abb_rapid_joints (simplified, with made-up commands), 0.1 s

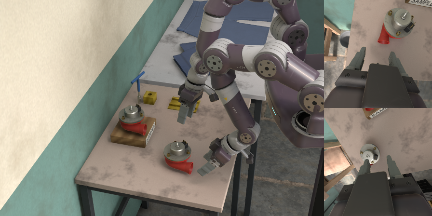R joints -12 21 45 100 0 -1 44, 420 -112 171, 24 6 -97, -50 -85 -17, 50. L joints -31 65 23 123 7 -69 5, 359 40 75, 59 -21 -78, -36 -93 -2, 70. Torso joints 839. Base. Camera 506 1338 1269, 0 -81 -59, -100 2 -3
T_ROB_R: MoveAbsJ [-12.4,20.8,45.4,100.3,-0.3,-1.0,43.7], v10, fine, tool0;
T_ROB_R: g_MoveTo 50.1;
T_ROB_L: MoveAbsJ [-30.9,65.1,22.8,122.7,7.4,-68.8,4.6], v10, fine, tool0;
T_ROB_L: g_MoveTo 69.6;
Set_torso [839.1];
Set_base [0.0,0.0,0.0];

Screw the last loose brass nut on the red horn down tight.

T_ROB_R: MoveAbsJ [-7.5,12.6,51.9,100.6,0.5,-4.4,37.9], v400, fine, tool0;
T_ROB_L: MoveAbsJ [-20.3,53.9,18.8,131.6,0.3,-51.7,-1.1], v500, fine, tool0;
Set_torso [835.6];
Set_base [-0.1,-0.1,0.0];
